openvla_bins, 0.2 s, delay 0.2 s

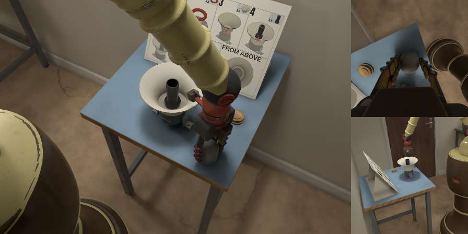R 92 91 853, 0 56 83, -76 53 -36, 59. Camera 795, 1 -56 -83

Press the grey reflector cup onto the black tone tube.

128 128 128 128 128 128 62
